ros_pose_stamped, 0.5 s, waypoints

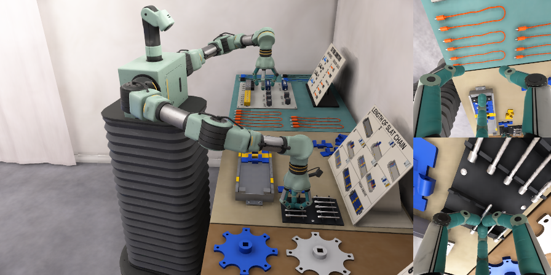R 634 -228 14, 0 0 -100, 20 -98 0, 3, tips 0 -12 132, 7 5 133, -7 5 132. L 389 458 214, -1 0 -100, 83 55 0, 71, tips 0 44 146, 38 -22 146, -37 -21 146. Base. Camera 698 -1261 807, -31 84 -45, 94 33 -4
right_pose: {position: {x: 0.6339, y: -0.2279, z: 0.0136}, orientation: {x: 0.995, y: 0.100, z: -0.001, w: 0.000}}
right_gripper: {position: 0.0029}
right_thumb: {thumb_x: 0.0000, thumb_y: -0.0118, thumb_z: 0.1321}
right_index: {index_x: 0.0065, index_y: 0.0048, index_z: 0.1328}
right_middle: {middle_x: -0.0067, middle_y: 0.0051, middle_z: 0.1324}
left_pose: {position: {x: 0.3889, y: 0.4578, z: 0.2141}, orientation: {x: -0.473, y: -0.881, z: 0.001, w: 0.003}}
left_gripper: {position: 0.0712}
left_thumb: {thumb_x: 0.0000, thumb_y: 0.0435, thumb_z: 0.1464}
left_index: {index_x: 0.0382, index_y: -0.0222, index_z: 0.1463}
left_middle: {middle_x: -0.0374, middle_y: -0.0214, middle_z: 0.1460}
base: {forward: 0.0000, left: 0.0000, turn_left: 0.000}

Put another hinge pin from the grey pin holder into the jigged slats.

right_pose: {position: {x: 0.5886, y: -0.1773, z: 0.0779}, orientation: {x: 0.995, y: 0.099, z: 0.000, w: 0.000}}
right_gripper: {position: 0.0000}
right_thumb: {thumb_x: 0.0000, thumb_y: -0.0083, thumb_z: 0.1311}
right_index: {index_x: 0.0027, index_y: 0.0013, index_z: 0.1289}
right_middle: {middle_x: -0.0042, middle_y: 0.0022, middle_z: 0.1304}
left_pose: {position: {x: 0.3887, y: 0.4576, z: 0.2144}, orientation: {x: -0.473, y: -0.881, z: 0.000, w: 0.003}}
left_gripper: {position: 0.0707}
left_thumb: {thumb_x: 0.0000, thumb_y: 0.0437, thumb_z: 0.1464}
left_index: {index_x: 0.0383, index_y: -0.0224, index_z: 0.1463}
left_middle: {middle_x: -0.0367, middle_y: -0.0208, middle_z: 0.1461}
base: {forward: 0.0002, left: 0.0003, turn_left: 0.000}
